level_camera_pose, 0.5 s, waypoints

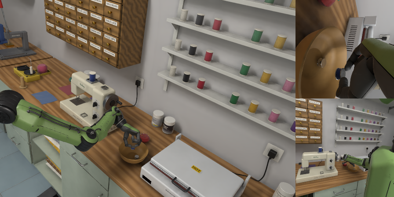R 41 898 1024, 22 66 -72, 94 7 35, 8, tips 18 30 107, 18 63 108, 6 44 68, -10 41 61. Camera 984, 7 49 87, 99 -13 0
R510724506522566428594507535008t500500500i500500500m500500500r500500500

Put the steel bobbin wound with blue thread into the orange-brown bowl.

R510725506518567428595507531000t500502498i501496498m500500499r500500499
